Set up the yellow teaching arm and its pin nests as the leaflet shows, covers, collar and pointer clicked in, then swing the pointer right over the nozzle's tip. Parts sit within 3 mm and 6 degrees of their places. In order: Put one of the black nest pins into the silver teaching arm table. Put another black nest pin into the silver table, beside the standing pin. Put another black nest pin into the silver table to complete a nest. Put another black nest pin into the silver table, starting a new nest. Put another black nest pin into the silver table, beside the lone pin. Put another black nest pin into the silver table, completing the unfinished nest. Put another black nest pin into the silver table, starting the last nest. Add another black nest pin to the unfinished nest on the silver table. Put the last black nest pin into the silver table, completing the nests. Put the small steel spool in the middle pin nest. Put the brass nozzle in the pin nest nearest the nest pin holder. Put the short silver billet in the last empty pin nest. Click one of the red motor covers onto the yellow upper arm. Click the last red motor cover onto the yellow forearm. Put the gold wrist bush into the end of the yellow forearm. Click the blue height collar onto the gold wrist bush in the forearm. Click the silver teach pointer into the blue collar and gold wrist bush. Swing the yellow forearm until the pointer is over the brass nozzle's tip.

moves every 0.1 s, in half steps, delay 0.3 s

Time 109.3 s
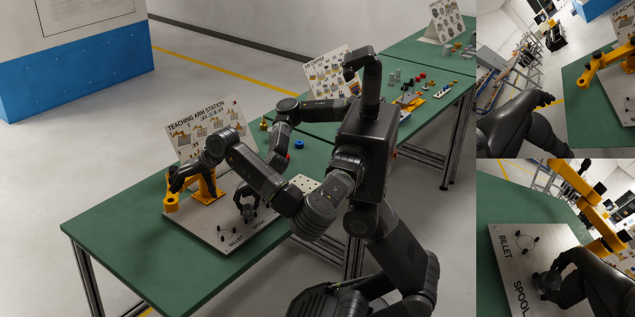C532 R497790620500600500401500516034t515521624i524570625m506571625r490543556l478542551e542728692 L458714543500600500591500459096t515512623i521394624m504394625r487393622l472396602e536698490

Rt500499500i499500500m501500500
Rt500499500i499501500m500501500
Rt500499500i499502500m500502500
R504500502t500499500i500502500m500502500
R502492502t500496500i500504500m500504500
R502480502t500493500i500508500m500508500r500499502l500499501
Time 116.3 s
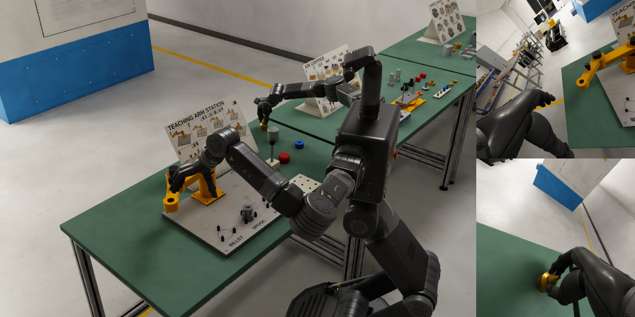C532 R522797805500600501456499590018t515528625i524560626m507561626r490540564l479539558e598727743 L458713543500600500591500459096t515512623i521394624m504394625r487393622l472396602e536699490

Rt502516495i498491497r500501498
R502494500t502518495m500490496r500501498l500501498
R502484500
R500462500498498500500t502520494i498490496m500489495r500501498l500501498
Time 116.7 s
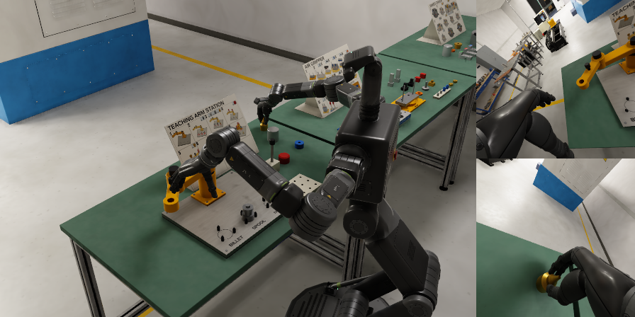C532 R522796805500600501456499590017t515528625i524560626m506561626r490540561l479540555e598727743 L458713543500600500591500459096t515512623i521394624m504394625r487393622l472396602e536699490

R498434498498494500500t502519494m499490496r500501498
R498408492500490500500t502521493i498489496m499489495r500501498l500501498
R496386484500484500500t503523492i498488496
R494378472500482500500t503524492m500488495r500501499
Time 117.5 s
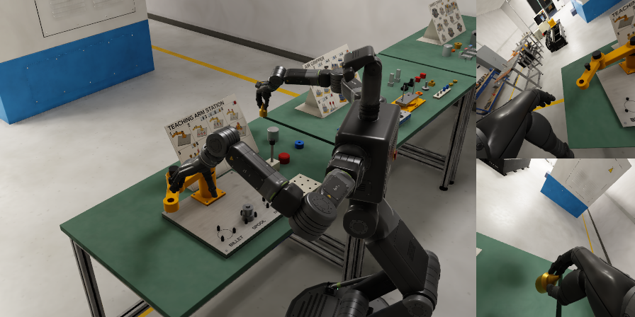C532 R521772802500600500446500584016t515529624i525559626m506560626r490542557l478542551e604718745 L458713544500600500591500459096t515512623i521394624m504394625r487393622l472396602e536699490

R468494390498468500500e510494502
R472508384498466500500e514496500
R476514384500464500500e512502500
R480514382500462502500e506504502
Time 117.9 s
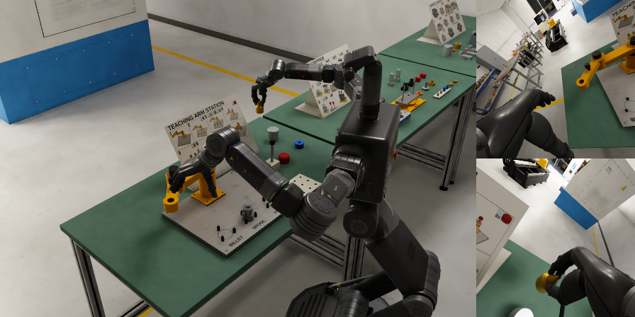C532 R515762785500600500431500573015t515529624i525559626m505559626r490543556l478542551e608714746 L458713544500600500591500459096t515512623i521394624m504394625r487393622l472396602e536699490

R486518382498462500500e508506502
R490514382498460500500
R492510382498460500500
R494514382500460500500
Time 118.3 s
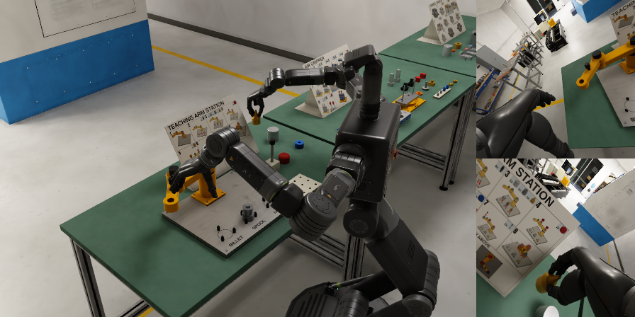C532 R510766762500600501415499553015t515529624i525559626m505559626r490543556l478542551e610714746 L458714544500600500591500459096t515512623i521394624m504394625r487393622l472396602e536699490

R494514380498458500500
R496514382498458500500
R498514382498458500500
R500514382500460500500
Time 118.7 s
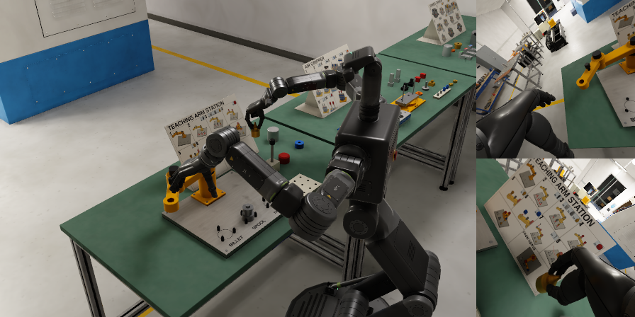C532 R508769739500600501404500528015t515529624i525559626m505559626r490543556l478542551e610716746 L458713543500600500591500459096t515512623i521394624m504394625r487393622l472396602e536699490

R500514382500460500500e464504493
R502514384500460500500e460506491
R504514382498462500500e456508489
R506516382498464500500e454510489
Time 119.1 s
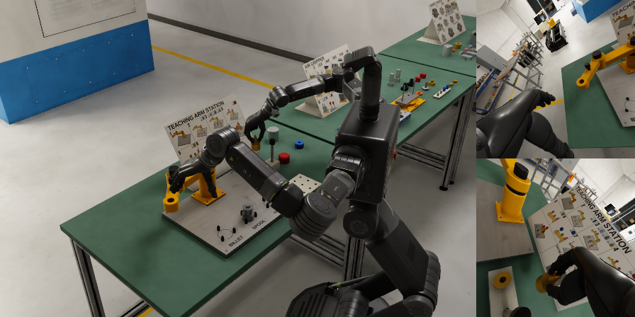C532 R508773715500600501400500500015t515529624i525559626m505559626r490543556l478542551e605718746 L458713543500600500591500459096t515512623i521394624m504394625r487393622l472396602e536699490

R508514382498464500500e448510485
R512514386500466500500e448514483
R514514384500468500500m500489496e442514479
R520514384500472500500e440516475
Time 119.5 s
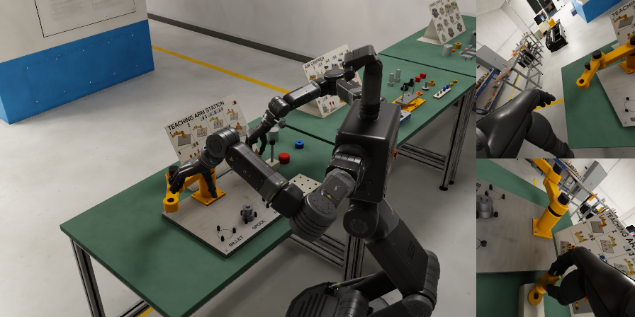C532 R508777692500600500403500475015t515529624i525559626m505559626r490543556l478542551e597719744 L458714543500600500591500459096t515512623i521394624m504394625r487393622l472396602e536699490

R524514386498474500500e440518471
R530512388498478500500e441522467
R534512389498480500500e441520465
R532510401500484500500
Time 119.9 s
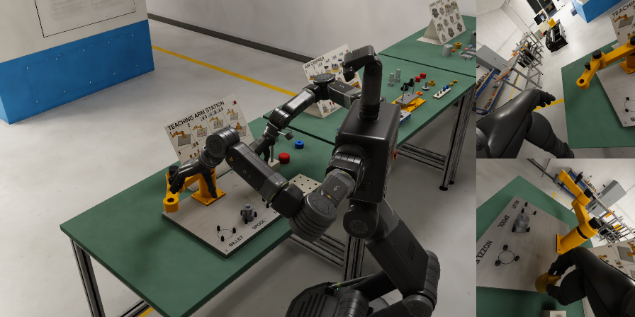C532 R511780668500600501411500455015t515529624i525559626m505559626r490543556l478542551e585722739 L458714543500600500591500459096t515512623i521394624m504394625r487393622l472396602e536699490

R527508424500488500500
R519504452500492500500
R512500474
R506498490498498500500
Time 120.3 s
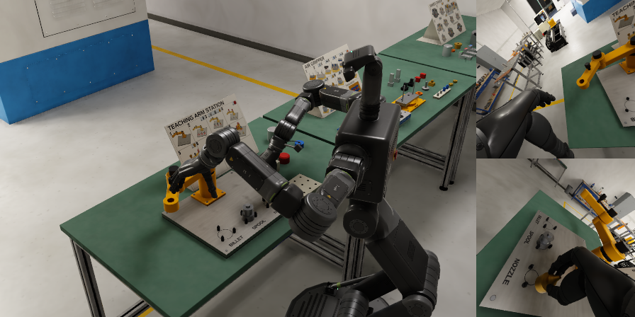C532 R517783647500600500417500444015t515529624i525559626m505559626r490543556l478542551e574726732 L458713543500600500591500459096t515512623i521394624m504394625r487393622l472396602e536698490

hold
hold
hold
hold
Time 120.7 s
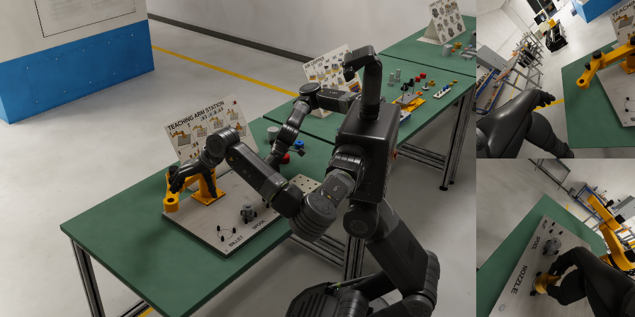C532 R518784642500600500419500441015t515529624i525559626m505559626r490543556l478542551e570728729 L458713543500600500591500459096t515512623i521394624m504394625r487393622l472396602e536698490

Ri496486495
R500498502
R496500502
R494504502
R496506500
R500508500
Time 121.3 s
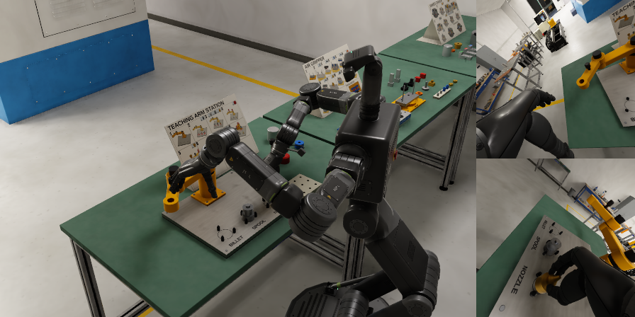C532 R518784642500600499419500441016t515529624i523560626m505559626r490543556l478542551e570728729 L458714543500600500591500459096t515512623i521394624m504394625r487393622l472396602e536698490

R502508500
R502508502
R502508502
R502508502
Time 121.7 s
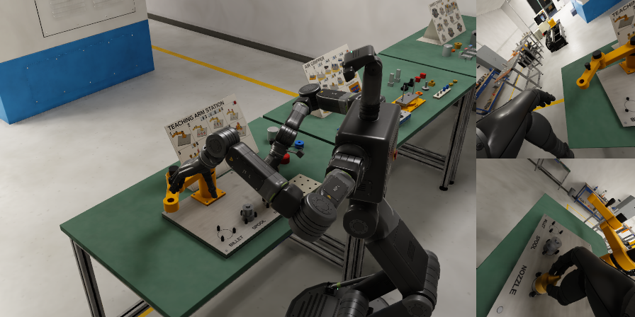C532 R517786642500600499419500441016t515529624i523560626m505559626r490543556l478542551e569730729 L458714543500600500591500459096t515512623i521394624m504394625r487393622l472396602e536698490

R502508502
R500508502t502524491i498486494m500489494
R500508502
R502508500
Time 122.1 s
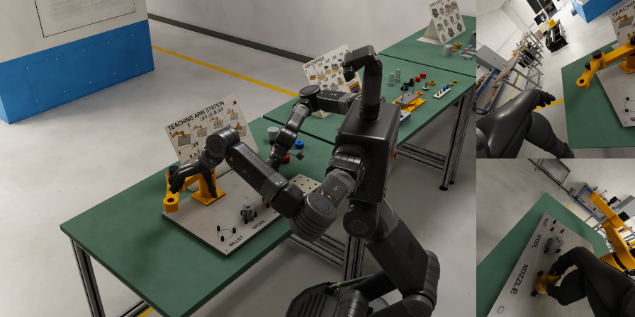C532 R517789642500600499419500441016t515529624i523560626m505559626r490543556l478542551e570731729 L458714543500600500591500459096t515512623i521394624m504394625r487393622l472396602e536698490

R502506500
R502504500
R502502502
hold
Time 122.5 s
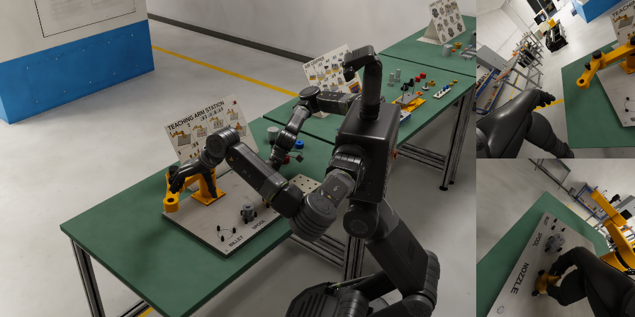C532 R517791642500600500419500441015t515529624i523559626m505559626r490543556l478542551e570733728 L458714543500600500591500459096t515512623i521394624m504394625r487393622l472396602e536698490

Rt501525492i498488496m501490496
Rt501524493m500491496
R502504502t500512497i499494498m500495498
Rt500500499i500500499m499500500
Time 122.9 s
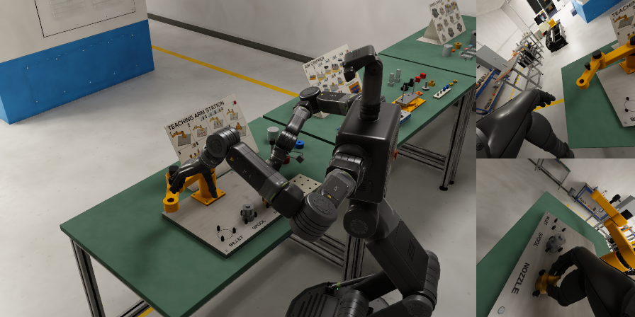C532 R517791642500600499419500441016t515528624i523559625m505559625r490543556l478542551e570733728 L458713543500600500591500459096t515512623i521394624m504394625r487393622l472396602e536698490

R500506502t500499500i500501500m500501500
Ri500502500m500502500
Rt500499500i500503500m500503500
Rt500499499i500504500m499504500
